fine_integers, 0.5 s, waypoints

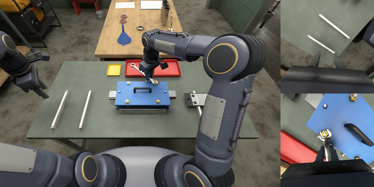R 513 -48 937, 0 0 -100, -69 73 0, 19. L 358 410 1016, 0 0 -100, -87 -50 0, 45. Base. Head 0 55. Camera 45 1 1453, 57 0 -82, 0 -100 0
51260,-4797,93741,-11603,29174,-44,1892,35812,40976,101643,27211,-15701,79,4496,0,0,0,13,9615

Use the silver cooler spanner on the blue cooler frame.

50285,-4159,93779,-14943,27611,-14,45,35795,40961,101654,27209,-15700,80,4496,-8,-13,-1,16,9610
